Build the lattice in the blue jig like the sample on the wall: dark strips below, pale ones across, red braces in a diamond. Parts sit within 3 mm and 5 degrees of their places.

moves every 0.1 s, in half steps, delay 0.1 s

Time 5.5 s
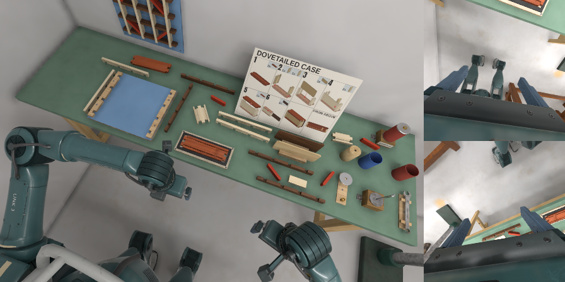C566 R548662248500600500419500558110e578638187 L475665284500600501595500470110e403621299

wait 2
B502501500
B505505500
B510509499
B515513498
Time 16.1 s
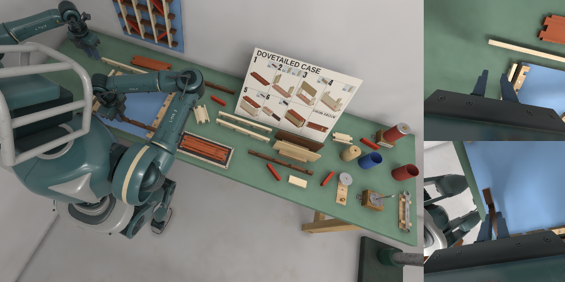C566 R409707369500600500536500593011e483643365 L374698441500600500594500465028e313647398

R406520540
R434532530
R466534518
R488526508
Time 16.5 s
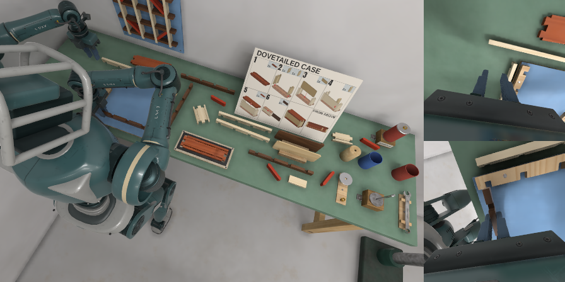C566 R394712375500600500535500593011e469646369 L374698441500600500594500466028e313647398

R499516503
hold
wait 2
R501498502
R498498505501500502500
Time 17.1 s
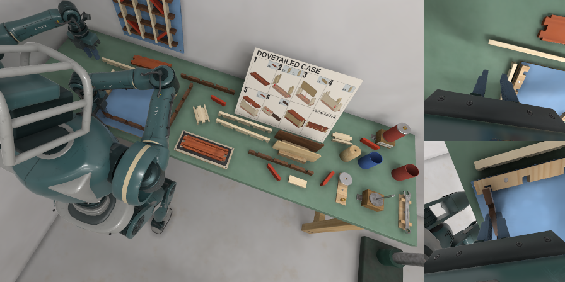C566 R393714375500600500535500594011e467648369 L374698441500600500594500465028e313647398

R498500505501500504500
R499506503
R500510500
R499512498
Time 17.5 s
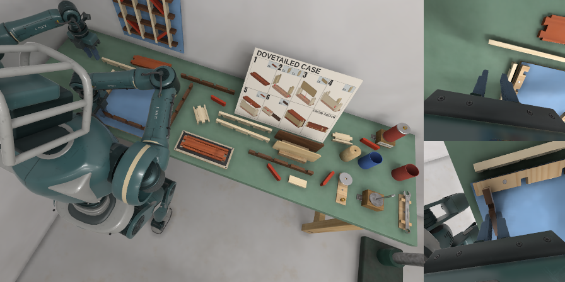C566 R393715376498600501535500594011e468648369 L374698441500600500594500465028e313647398

R499512498
R500512500
R501514502
R501512502
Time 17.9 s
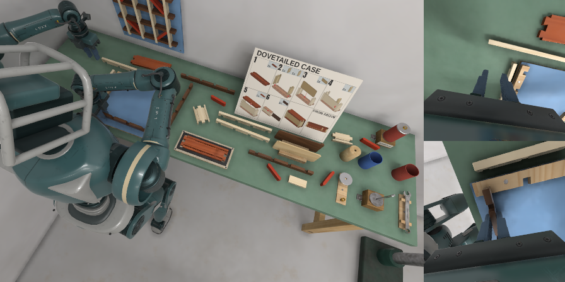C566 R393717376498600501535500594011e468649369 L374698441500600500594500465028e313647398

hold
hold
hold
R501498502500500500511
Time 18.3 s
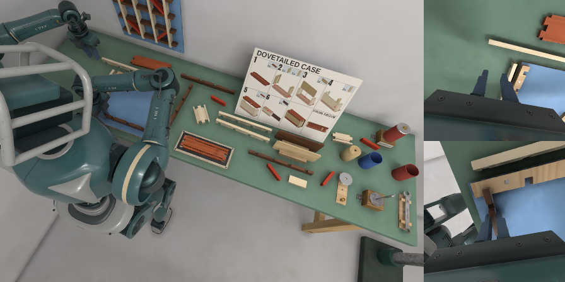C566 R393718376499600501535500594011e467650369 L374698441500600500594500466028e313647398

hold
R498496501
R499490498
R501466497
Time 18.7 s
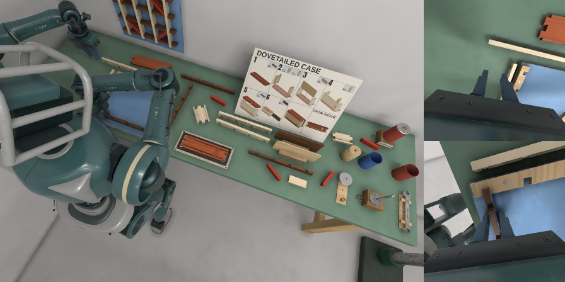C566 R393718376499600501535500594022e467650369 L374698441500600500594500465028e313647398

R513442495
R555446487
R596464477500500500506 L504500499
R619480470 L521502486
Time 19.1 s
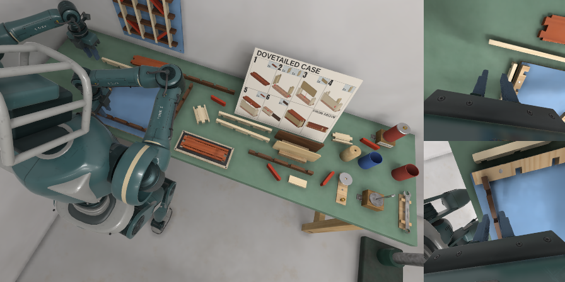C566 R401708374498600501535500594022e473644368 L374698441500600500594500466028e313647398

R623490469 L541504471
R623496469 L564506454
R623500469 L584508443
R625502468 L597508434500502500500e558494526
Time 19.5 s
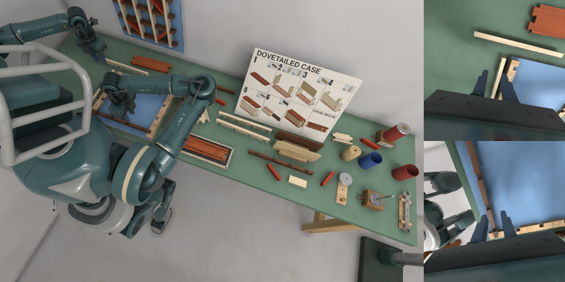C566 R427705367498600501535500594028e499643358 L385699434500600500594500465028e317647400

R624502467 L600508430e569490526
R622500467499500496500e595502390 L600508428e573490527
R623500469e588504377 L602510428
R623500469e576516367 L602510428497502499500
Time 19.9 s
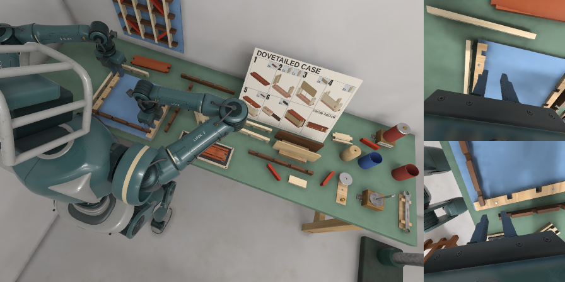C566 R454705360499600501535500594028e522644337 L407701419499600501594501465028e331646406

R622502467e561520360 L600508430
R623502469e543518357 L600508430500502500500
R621500470 L602508430
R621498470 L602510428
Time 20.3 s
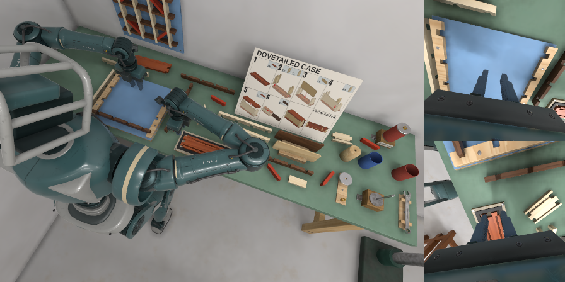C566 R484705352499600501535500594028e537649298 L432704401499600500593501463028e358645409

R621500470 L600510430
R623500469 L600512430499502498500
R623500471498498501500 L599516431
R622500472 L589520439
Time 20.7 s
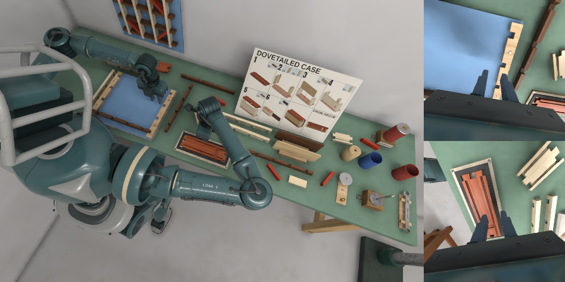C566 R508705346499600500535500594028e537653279 L452706388499600500593501463028e376646405

R621500470499500498500 L575522448
R621500470 L551524465
R622500472 L529524481
R622504472 L513514493
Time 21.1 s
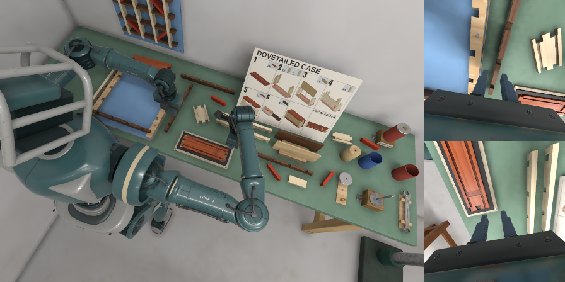C566 R534705339499600500535500594028e533656266 L466711378499600500593501463028e393650398

R620510472 L502504499500502500500
R606518477
R589526481
R560528489 L500500500
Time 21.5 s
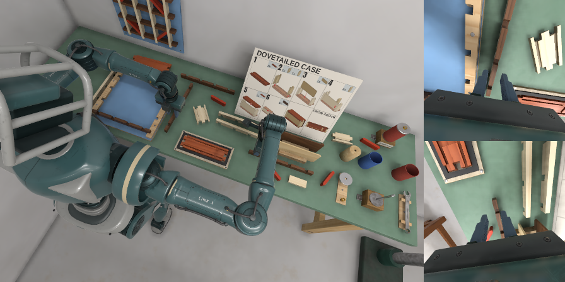C566 R559708333499600500535501594028e532656263 L467712378500600500592501462028e395651397

R530528496
R511516500
R503506501
hold
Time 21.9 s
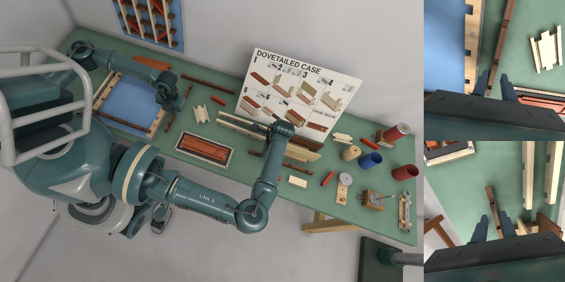C566 R565713331500600499535501594028e533656264 L467712378500600500592500462028e395651397

hold
L498514501
L499526503
L499534503
L501534502
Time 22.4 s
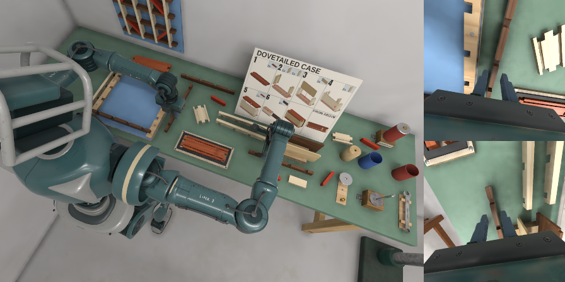C566 R565713331500600499535501594028e533656264 L466716378499600500592501462028e395653397

L500526500
L500514500500500500472
hold
L500502500
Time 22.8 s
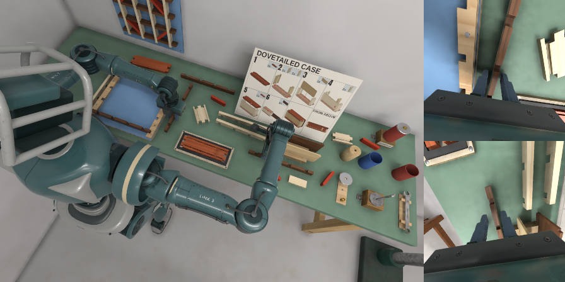C566 R565713332500600499535500594028e533656264 L466720378499600500592501462028e395655397

L500502500
hold
hold
L500500500
L500492500
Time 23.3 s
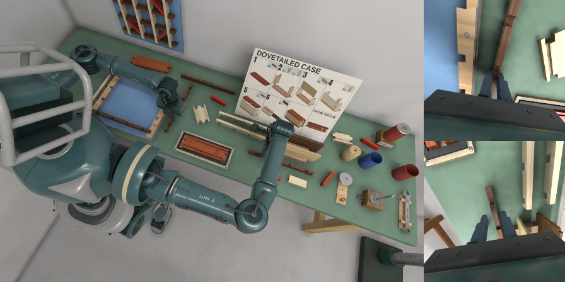C566 R565713332500600499535500594028e533656264 L466721378500600500592500462011e395655397

L500480500
L500462500502494499500
L497450503500484500500
L491450516500468500500
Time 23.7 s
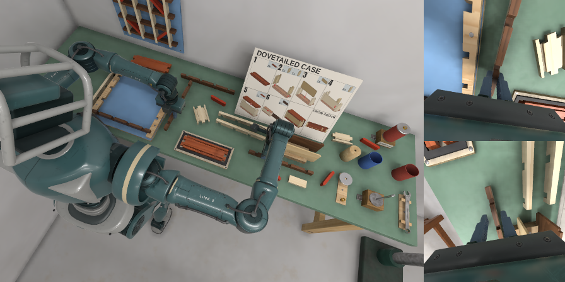C566 R565713332500600499535501594028e533656264 L466715378500600501594500465011e395653397

L485458529500454500500
L475470538500448500500
L473480544500446500500
L472488546500446500500
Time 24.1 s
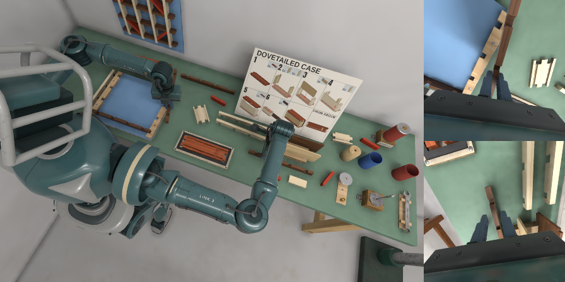C566 R565713332500600499535500594028e533656264 L462707385500600500600500499011e390648399

L472492548500448500500
L471496549501448502500
L471498549501448502500
L471500549500448500500
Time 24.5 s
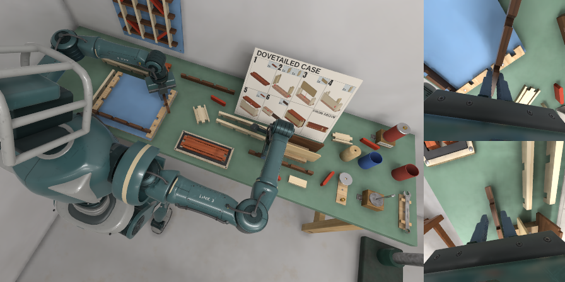C566 R565713332500600499535500594028e533656264 L455705396499600500590500543011e381646403

L471502549500448500500
L471504549500448500500
L471506549501446502500
L472508546501446502500
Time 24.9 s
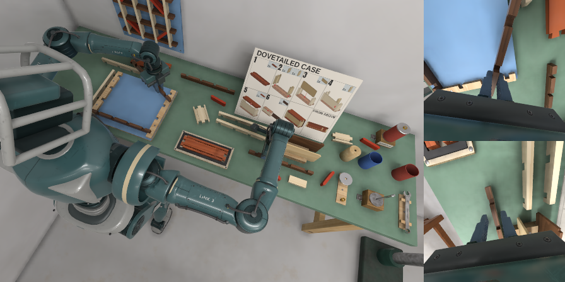C566 R565713332500600499535500594028e533656264 L449706406500600500570500571011e376646405

L475512543502450499500
L480520533502456499500
L488526519500464500500
L496526508500480500500
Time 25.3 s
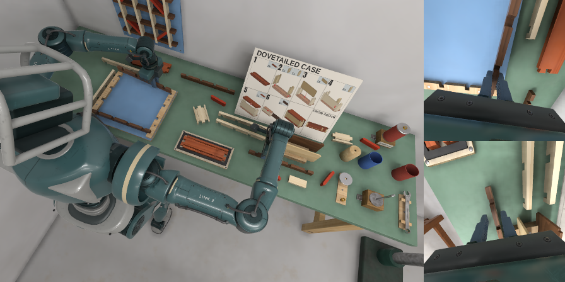C566 R565713332500600499535500594028e533656264 L444709414500600500540500592011e370647407

L500522500500494500500
L501514497
hold
hold
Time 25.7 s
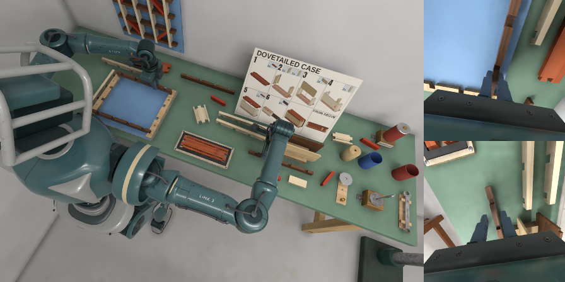C566 R565713332500600499535500594028e533656264 L444713414500600500535500594011e370650407

hold
L498500501
L496500501499498498500
L497504499
L499508498
L500510500
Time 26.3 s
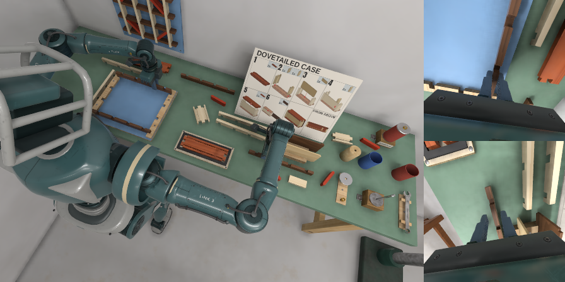C566 R565713332500600499535500594028e533656264 L444713414501600500534500594011e369650407

L501512502
L500512500
L500512500
L500510500
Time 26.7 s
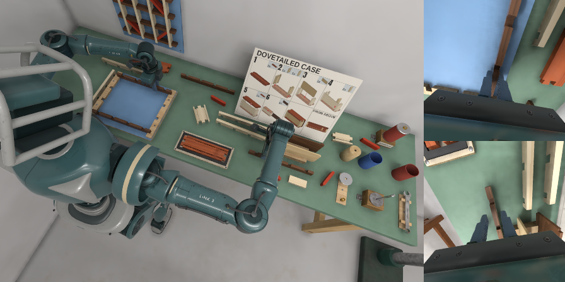C566 R565713332500600499535500594028e533656264 L444716414501600500534500594011e370651407

L500510500
hold
hold
R500514500 L500500500500500500511
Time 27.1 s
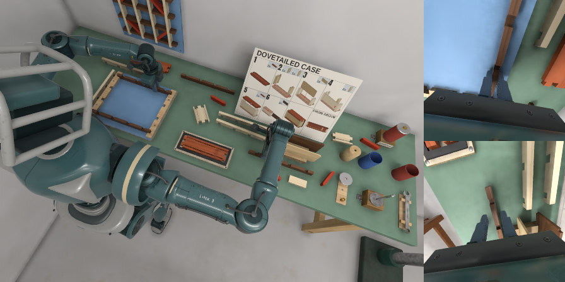C566 R565713331500600499535500594028e533656264 L444717414500600500534500594011e370652407

R500526500 L498498501
R501534502 L500496500
R500534500 L500490500
R500526500 L498464501
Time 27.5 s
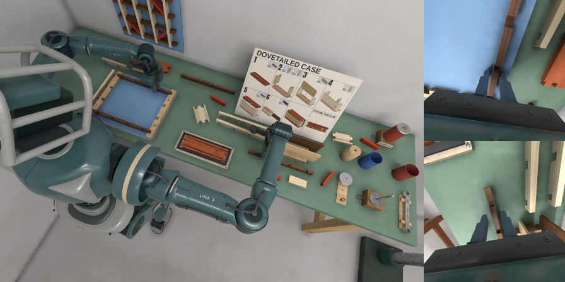C566 R565718332500600499535501594028e533656265 L444717414500600500534500594022e370652407

R500514500500500500472 L492442507
R500506500 L461444533
R500504500 L428462560500500500506e432474507
L409478573
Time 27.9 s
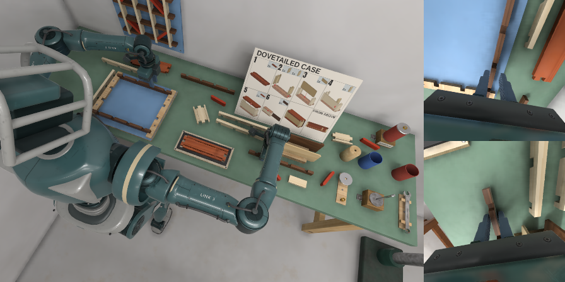C566 R565722331500600499535501594012e533656265 L438707419500600500534500594024e361646408

R498502501 L406492576
L406498576
R500500500 L406502576
R500494500 L416504568
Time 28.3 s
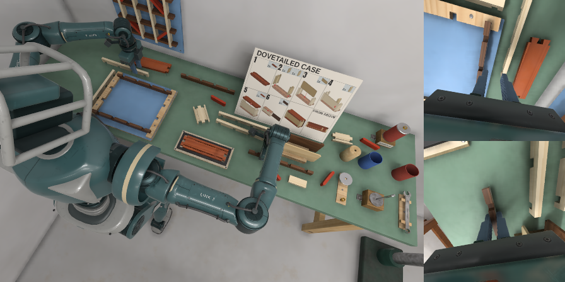C566 R565722331500600499535501594011e533656265 L420704433501600500534500594028e349646409

R500486500 L429506557
R500470500 L447508542
R496456501 L467510527
R472448510 L485508512
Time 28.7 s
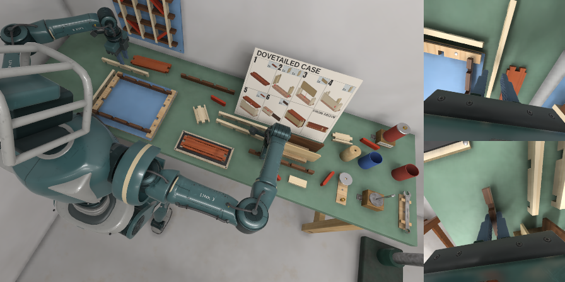C566 R565718331500600499535501594011e533656265 L404706446501600500534500594028e339647408

R442448521
R413460531 L500500500
R394476537
R387488540
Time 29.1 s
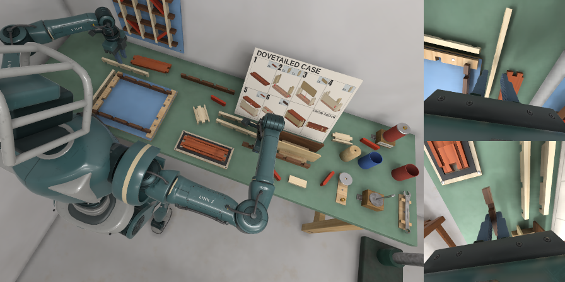C566 R550707337500600500535500594011e533656265 L402707447500600500534500594028e338648408

R385494541
R385498541
R383500542
R384502543
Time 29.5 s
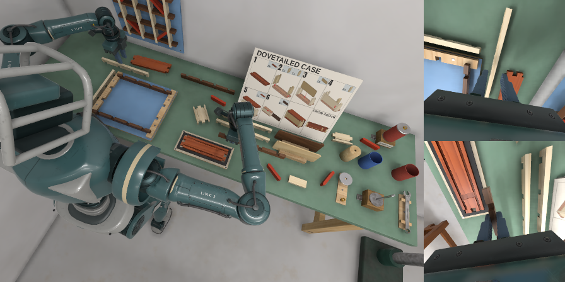C566 R525706346500600500535500594011e536655274 L402707447500600500534500594028e338648408

R386502543e514490580 Le500502500
R386500543e509486592
R386498543e503490605
R385502541500500500500e493492617
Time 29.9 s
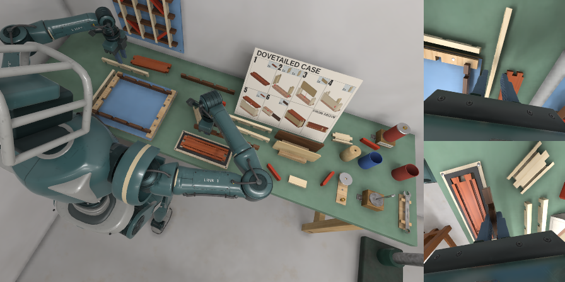C566 R503706355500600500535500594011e538654288 L402707447500600500534500594028e338648408

R385502541e485490618 Le503494501
R386500543e472488625
R386498543
R386500543
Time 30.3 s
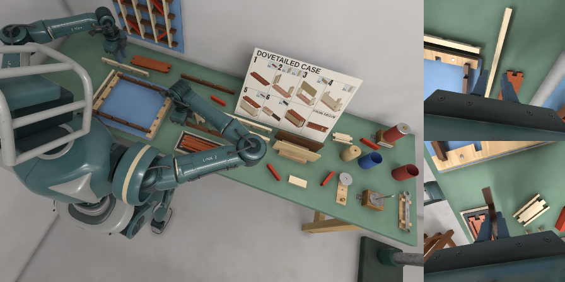C566 R478706364500600500535500594011e534652315 L402706447500600500534500594028e339648408

R384500543
R383500542
R385500541
R384500543
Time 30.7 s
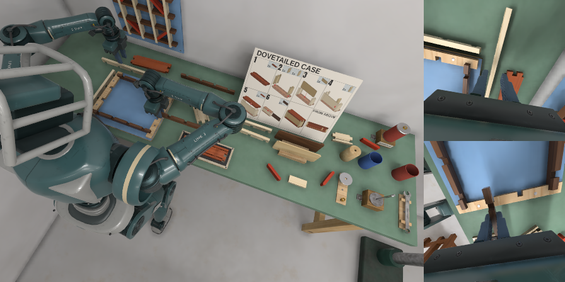C566 R452706373500600499535501594011e520651341 L402707447500600500534500594028e339648408

R384500543
R384500543
R386502543e396496558
R386504543e388494548
